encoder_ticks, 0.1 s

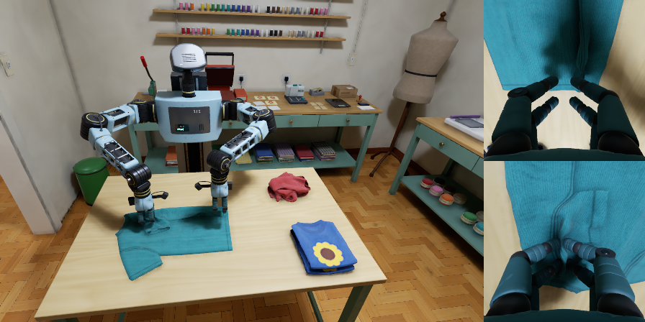R joints 101 34 -116 85 101 -71 40, 531 -173 23, 0 0 -100, 99 13 0, 0, tips 18 -11 128, 19 5 127, -19 8 128, -19 -9 128. L joints 102 24 -109 77 104 -79 49, 547 113 77, 0 0 -100, -100 1 0, 16, tips 18 16 131, 19 -16 131, -19 -17 131, -19 16 131. Torso joints 618. Base. Camera 1333 63 788, -84 14 -53, 14 99 4
3193,2431,728,3012,3199,1239,2502,0,18,-11,128,19,5,127,-19,8,128,-19,-9,128,3205,2322,809,2921,3226,1150,2605,16,18,16,131,19,-16,131,-19,-17,131,-19,16,131,618,0,0,2048

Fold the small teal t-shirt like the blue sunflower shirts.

3199,2436,730,3021,3199,1235,2505,0,19,9,117,19,-23,107,-19,-23,106,-19,22,106,3205,2322,809,2921,3226,1150,2605,17,18,16,131,19,-17,131,-19,-17,131,-19,16,131,618,0,0,2048
